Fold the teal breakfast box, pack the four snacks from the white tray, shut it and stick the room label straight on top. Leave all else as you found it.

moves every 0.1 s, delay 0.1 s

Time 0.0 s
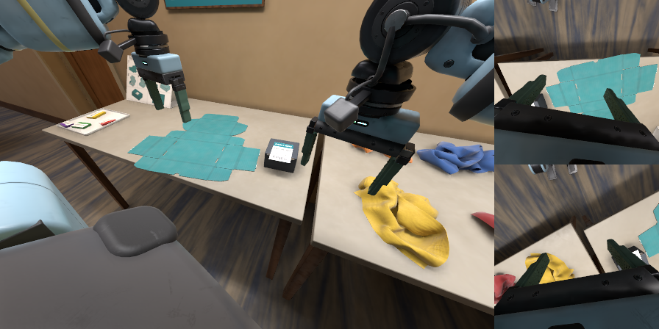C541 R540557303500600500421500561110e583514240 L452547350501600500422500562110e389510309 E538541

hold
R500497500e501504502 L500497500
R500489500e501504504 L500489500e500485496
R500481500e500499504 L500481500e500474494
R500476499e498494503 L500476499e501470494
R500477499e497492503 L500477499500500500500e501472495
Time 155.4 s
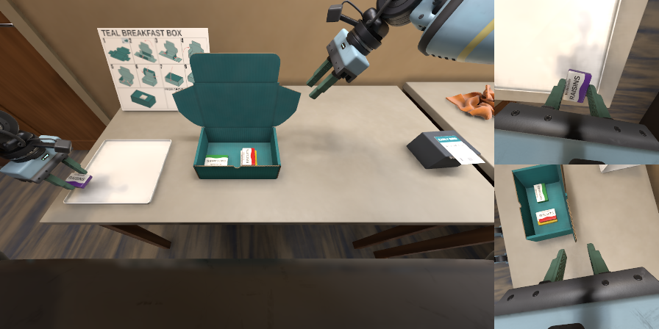C555 R543567357453587511502488599040e608523284 L375603309500600500487500401041e356545234 E500555

L531465507499498500500
L544480510
L551491511500498500500
L553497512500498500500e512504532
L553499512500498500500e515502535
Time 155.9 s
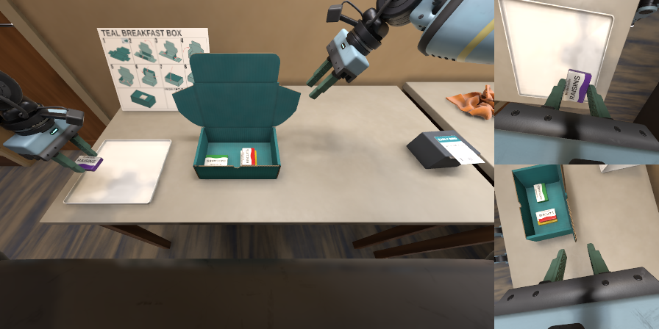C555 R543567357453588511502488599040e608523284 L395592313500600500490500401041e359546244 E500555

L553499512500498500500
L553500512500498500500
L553499512
L553499512500498499500
L553499512
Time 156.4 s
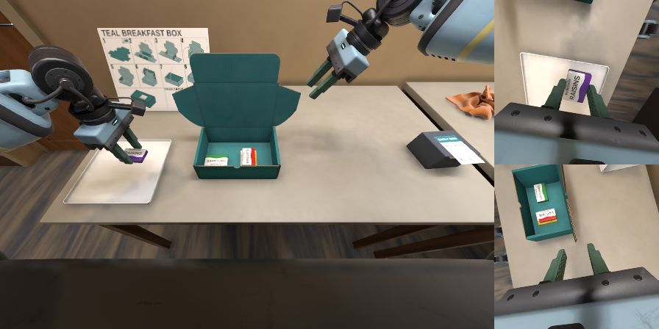C555 R543567357453588511502488599040e608523284 L428591321500600500494500400041e372549268 E500555

L554499512500498500500e532499535
L554499511500498500500e536499534
L553499511500498500500e538501531
L553499512
L553501512500498500500
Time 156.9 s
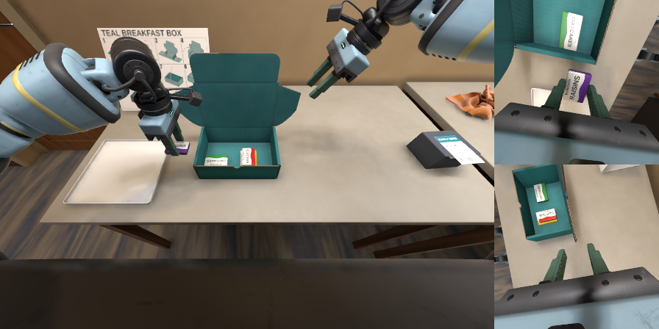C555 R543567357453588511502488599040e608522284 L454591326500600499497499400041e388549283 E500555

L552505512
L543518512501498500500
L533533511
L518546509
L506549507500500499500
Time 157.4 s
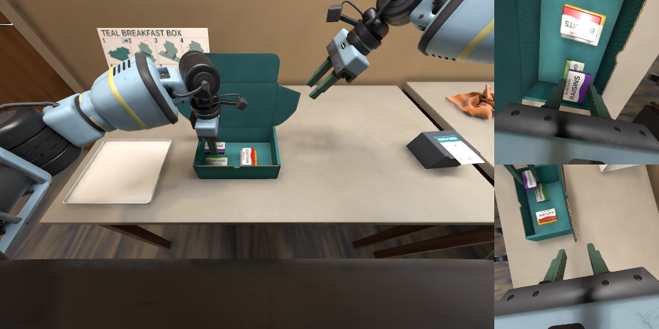C555 R543567357453588511502488599040e608523284 L477601332499600500500500400041e410553294 E500555

L499538504
L499523502
L499510500
L500503499501500500514
hold
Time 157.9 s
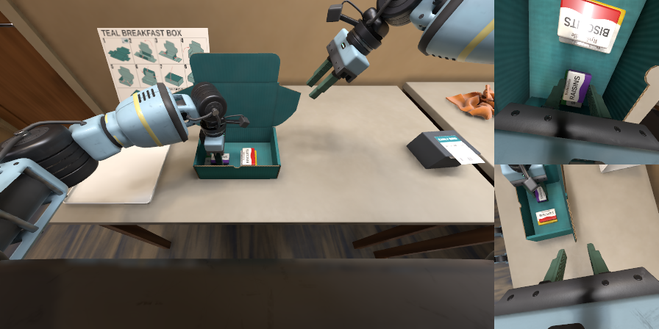C555 R543567357453587511502488599040e608523284 L478615334500600500500500400041e412561293 E500555

hold
hold
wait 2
L500479498
L499458496
L498449495501500497500
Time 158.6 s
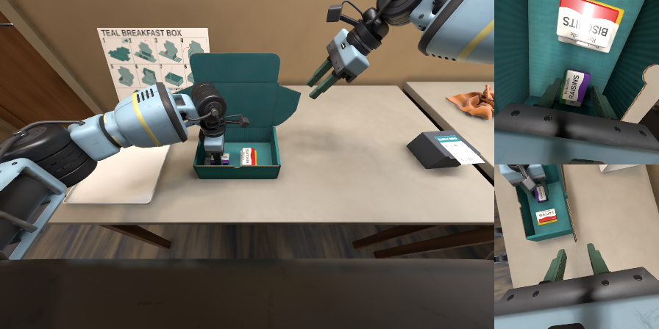C555 R543567357453588511502488599040e608523284 L478612333500600500500500400055e412559293 E500555

L496451494501500493497
L486455494502500492500
L474462493502500492500
L464472492502499492497
L457480492502499492500
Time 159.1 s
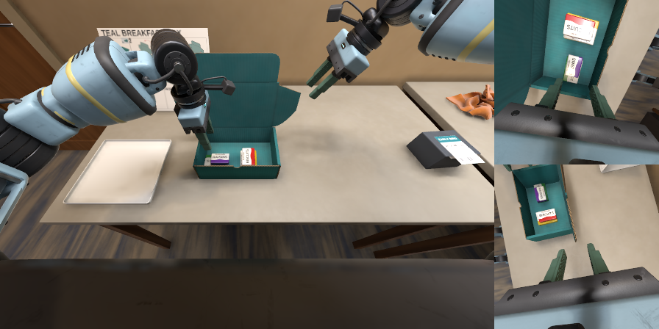C555 R543567357453587511502488599040e608523284 L471587330511599503501503400052e400550290 E500555

L454484495502500492497
L454483498502500492500
L456480503502500492497e468494472
L459476510502500492500e476492477
L464473518502500492497e485492485
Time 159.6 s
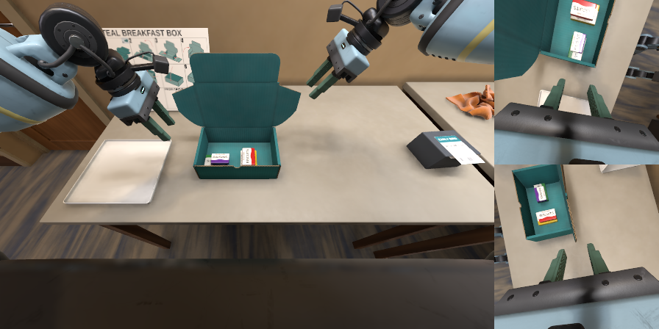C555 R543567357453587511502488599040e608523284 L447576328526596508502508400043e379548275 E500555

L471475525502499492500e495491496
L486481535502499492500
L501489543503500492500
L514499545503500492500
L519504542502499493500
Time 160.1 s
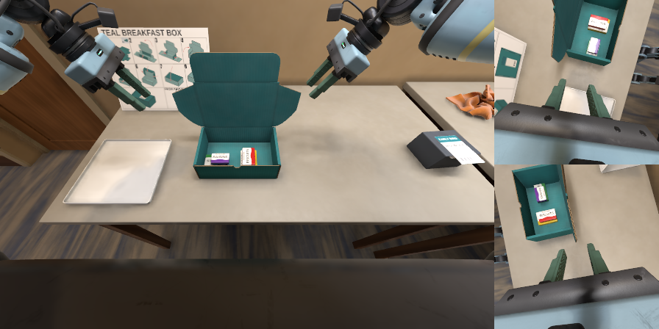C555 R543567357453588512502488599040e608522284 L436564346542590512504512401040e381545277 E500555

L515504526502499496500
L506502509
L501501501
L500501500500500500500
hold
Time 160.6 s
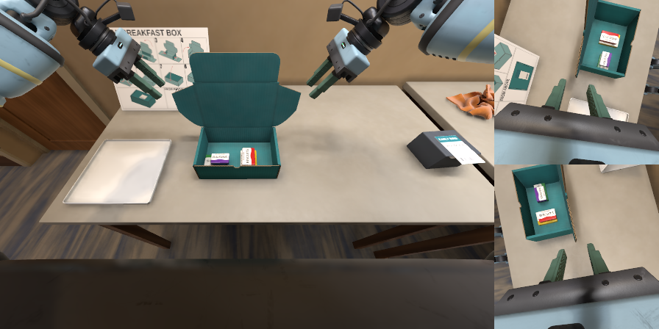C555 R543567357453588511502488599040e608522284 L441566355547587515506514401040e386546281 E500555

L501500500
R499502500 L502502500
R492513501501499500500 L507513502
R485526503501498500500 L513526504
R482532505501498500500 L517533505
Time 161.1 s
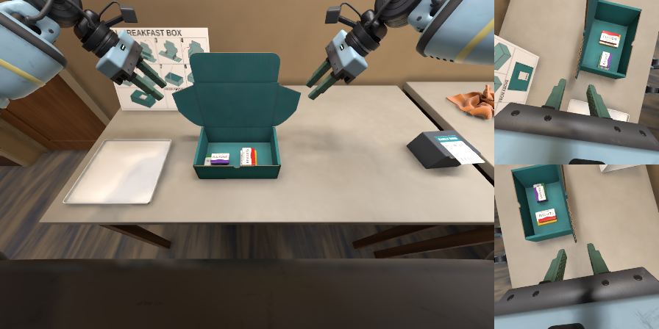C555 R542569357453587512501487599040e608524284 L442568356547587515506513401040e386547282 E500555

R484530504501498499500 L516530504501500500500
R490519496 L509519496
R496506489 L503507490
R500500491501500501500 L500500491
hold
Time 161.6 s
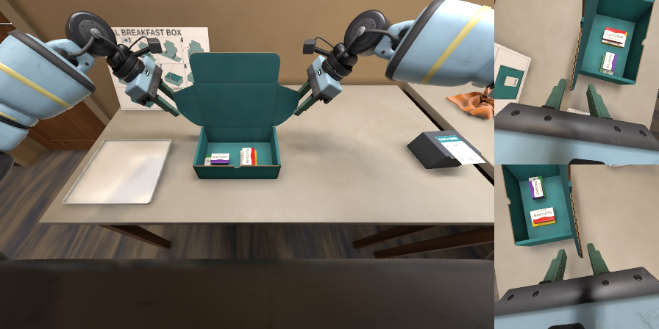C555 R535581356453588512498486599040e606528286 L448580355547587515506514401040e386553281 E500555

hold
R500500501500500500496 L500501501500500500497
L500500500
R500499500500500500496 L500500500500500500497
hold
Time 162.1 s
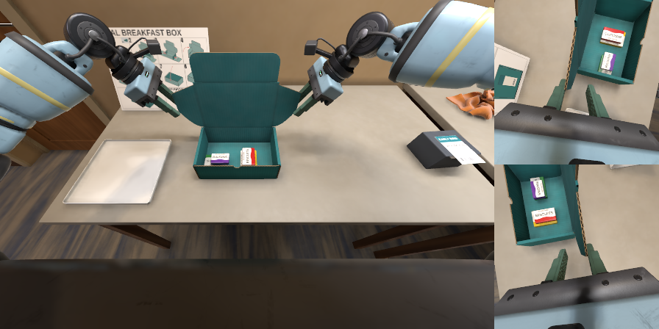C555 R535581355453587512498485599036e607529286 L448580354547587515506514401037e386553281 E500555

R500500500500500500496 L500500500500500500497
hold
R500500500500500500496 L500500500500500500497
hold
R500500500500500500496 L500500500500500500497
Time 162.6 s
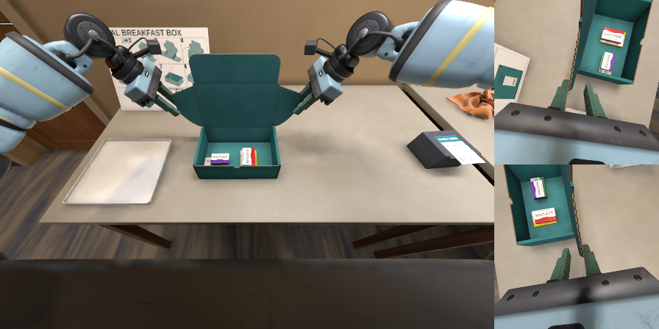C555 R535581356453587512498485599024e607528286 L448580354547587515506514401029e386553281 E500555

hold
R500500500500500500496 L500500500500500500497
hold
R500500500500500500496 L500500500500500500497
hold
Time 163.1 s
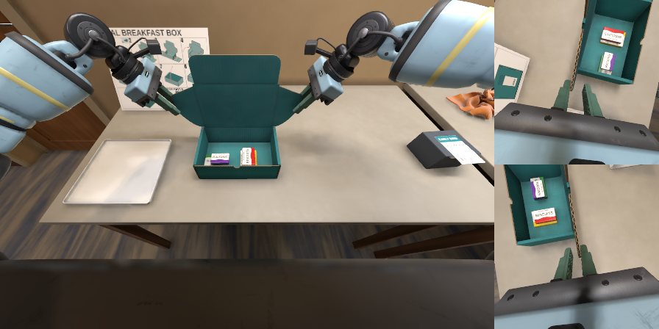C555 R535581356453587512498485599016e607528286 L448580354547587515506514401023e386553281 E500555

R500500499500500500497 L500500500500500500497
hold
R500500500500500500497 L500500500500500500497
hold
R500500501500500500497 L500500500500500500497
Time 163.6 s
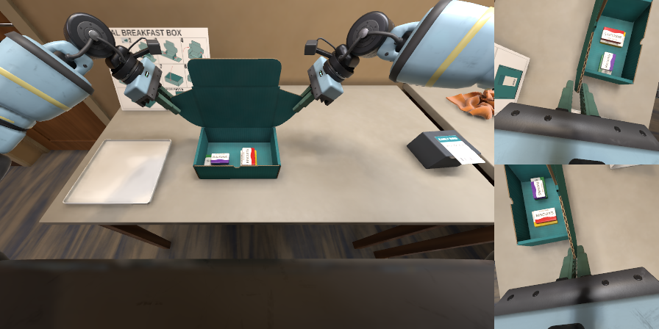C555 R535581355453587512498486599003e607528286 L448580354547587515506514401014e386553281 E500555

hold
L500500500500500500497
R500500500500500500506
L500500500500500500497
hold
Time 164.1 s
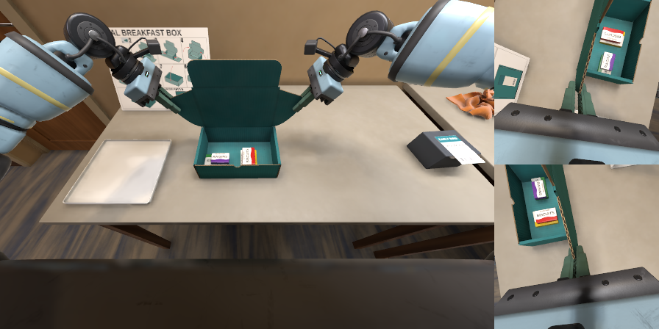C555 R535581355453587511498487599002e606529286 L448580354547587515506514401007e386553281 E500555

R500500500501500500500
hold
hold
R500501497500508501500 L500500496500492499500
R499501493500516502500 L501501492500485498500
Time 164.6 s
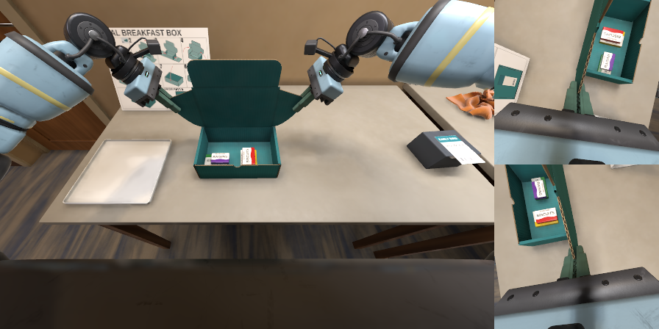C555 R535581355453587511498486599002e606529286 L448580354547587515506514401002e386553281 E500555

R499502490501518502500 L502501490500482498500
R498502490501518502500e511486489 L503501491500482497500
R497502491500519502500 L503501492500482497500
R497502491500519503500 L504501492499482498500
R496502491500518503500 L505501492499482498500
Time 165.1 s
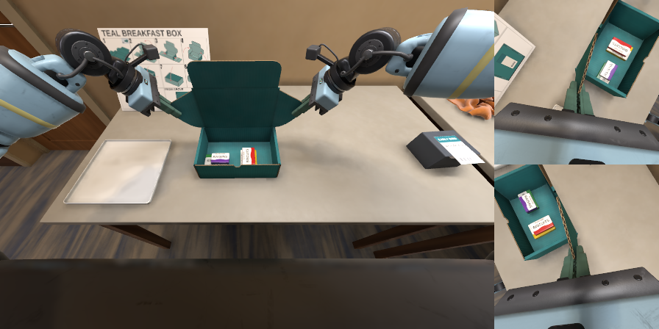C555 R534582350456585528534487593002e613523280 L449581350543585531540513409002e379555273 E500555

R495501492500518502500 L505502492500482497500
R494501492500519502500 L506502492500483497500
R494501492500519503500 L506501493499483498500
R493501493500518503500 L507501493499482498500
R493501494500518502500 L507501493500482497500
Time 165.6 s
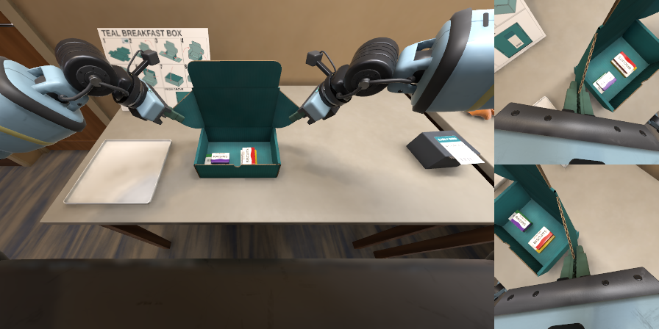C555 R532583346464583543564489576002e612516278 L452582346534583544568511427002e377556272 E500555

R492501494500519502500e489490504 L508501494500482497500
R492501494500519503500e487491505 L508501495499482497500e507500507
R492501495500519503500 L508501495499482497500e508499508
R491501496500518502500 L508501496500482498500
R491501496500518502500 L509501496500483498500
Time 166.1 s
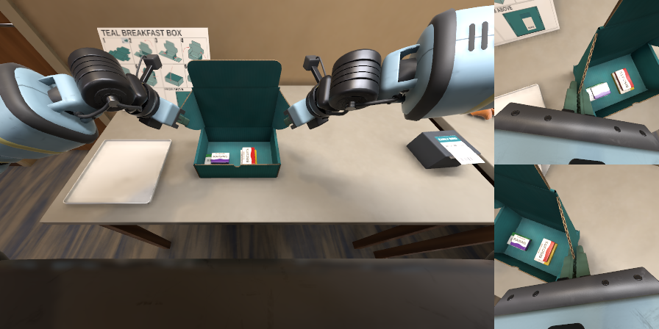C555 R528583343475581552585493552002e607512280 L456582343523582553587507452002e379556274 E500555

R491501496500519502500 L509501497500483497500
R491500497500519503500 L509501498500482497500
R490500498499518503500e478497510 L509500498500482497500
R490500499500518502500e476496510 L509500499499482498500
R490500499500518502500e475498510 L510501499500483498500
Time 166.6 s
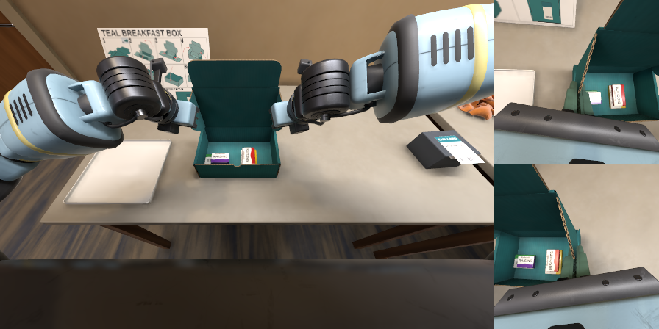C555 R523583341490581558598498520002e598511286 L461582341508581559599503483002e387558280 E500555

R490500500500518503500e476499509 L510501500500483497500
R491501500501517502500 L509501500501484497500
R495505497506511501500 L505505496506490498500
R499509493512504500500 L501509493512496499500
R501511490514500500500 L500512490514500500500
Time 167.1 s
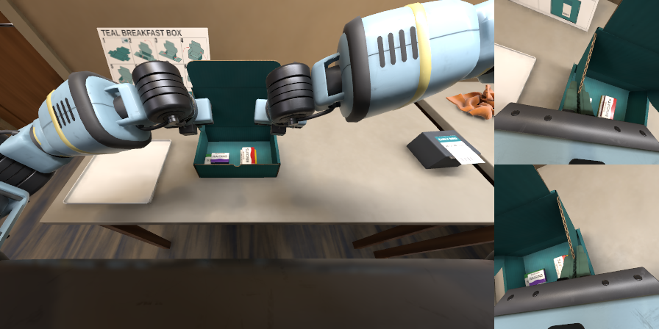C555 R519584340505578562599502489002e586511290 L465583340494578562599498512002e396560285 E500555

R500512491514500499500 L500512491514500500500
R500512492514500499500e488510507 L500513492514500500500
R500512492514500500500e487510507 L500512493514500500500e494508493
R500510494511500500500 L501510494511500500500e495489501
R500508496507500499500 L501508495508500500500e497470508
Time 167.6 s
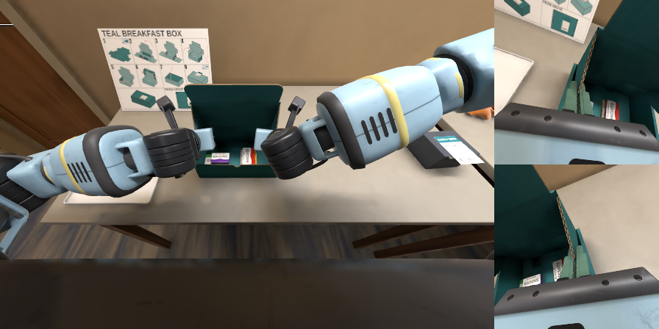C555 R519591335504556583599506491002e581517294 L465589335494556583599494511002e392565281 E500555

R500507498505500499500 L504506496506501500500e503454514
R500507497506501500500 L502507496505500500500e511444517
R500505498504501500500 L498505497504500500500e509456511
R500502499 L497502499501500500500e503481503
Le502494501
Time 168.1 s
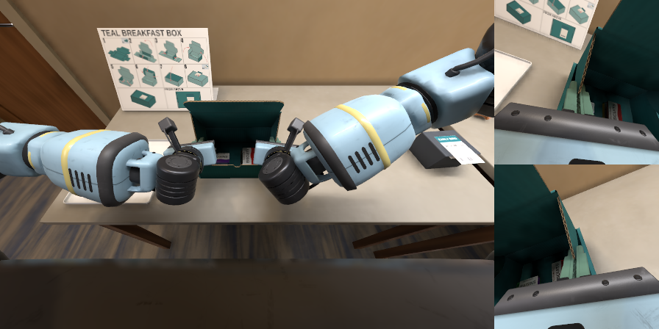C555 R519593334504547588599507491002e577521295 L465592334494547588599493510002e394545287 E500555

hold
hold
R500501500 L500501500499500500511
hold
hold
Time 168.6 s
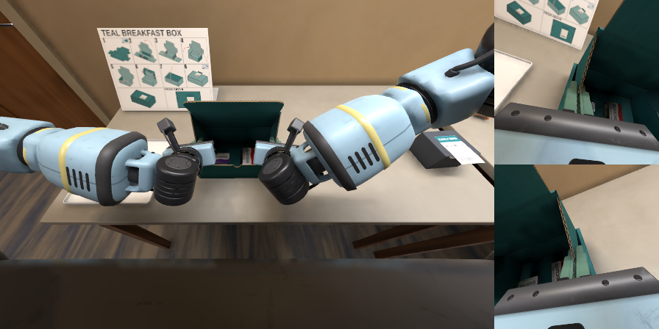C555 R519593333505547588599507491002e578521295 L465592334494547588599493510006e394544287 E500555

hold
L500499500
L500500489495500500500
L500502473487500500500
L491499478485505502500
L477494495488511506500
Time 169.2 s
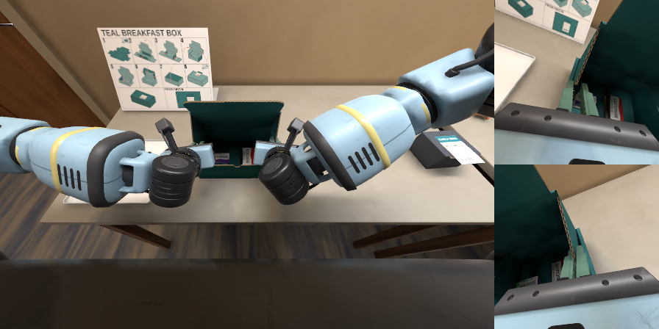C555 R519593333504547588599507491002e578521295 L465593328494555583599494511013e393543287 E500555

R501501500500498498500 L468490506491515507500
R502501500500496497500 L468487507492516507500e460478462
R504501500499495496500 L472481504493516507500
R504501500499495496500 L478475501493516507500
R504501500500495496500 L484471497492516507500
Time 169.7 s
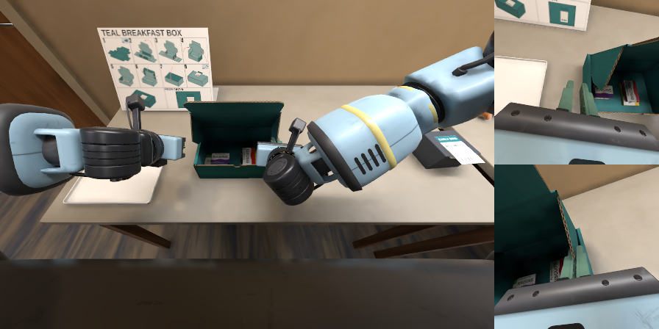C555 R520593333501547588600504496002e579520295 L450586328506569572599507485013e374533269 E500555

R504501500500495496500 L489468494492516508500
R503501500499496497500 L493466492493516508500e492480482
L495466492492516507540e496480486
R500501500500500499500 L498466495492516507540
R500501500 L501466498492516508540
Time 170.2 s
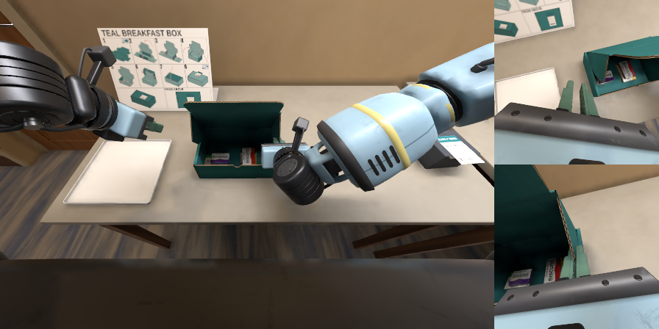C555 R521593333497547588600498504002e582518294 L444567325516581556586516452020e367521257 E500555

L505467503492517508540
L509468508492517508530
L512471512493516507500e521487522
L516473515493516507500e525489526
L520479516492516507500e531486528
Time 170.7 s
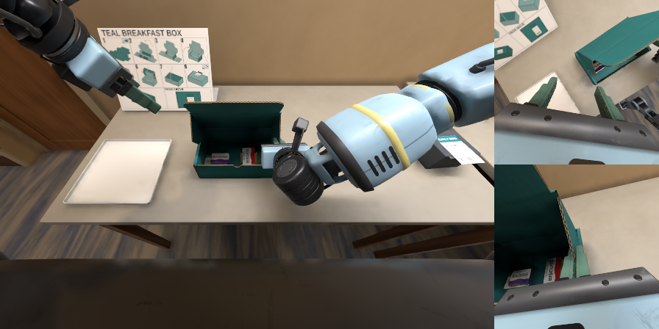C555 R521593333497546589600498505002e582518294 L448551328518589541567519429072e374514263 E500555

L525484517492516508500
L529492515493516508500
L532500513493516507500
L532507511493516507500
L532511509493516507500
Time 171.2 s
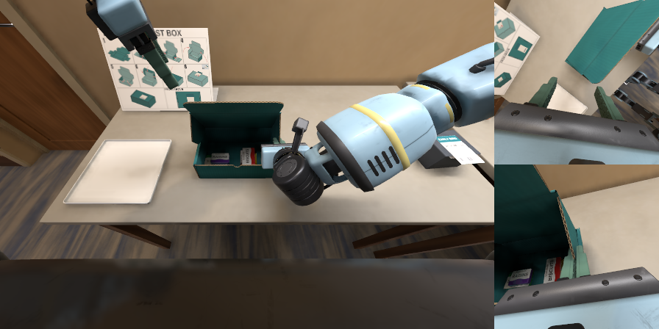C555 R521593333497546589600498504002e582518294 L462544336515597521540514409072e393508278 E500555

L531513508493515507500
L532513508493515508500
L532514508493516508500
L531514507493516507500
L522520499495511505500
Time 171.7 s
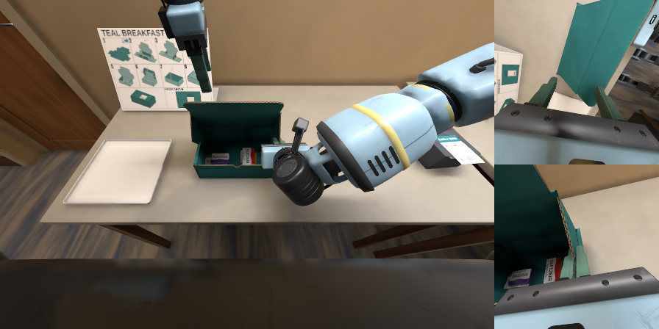C555 R521593333497546589600498504002e582518294 L479551340504600504510504401072e417510290 E500555

L509529487e500507503
L500528484
L498521488
L499520492
L499521494
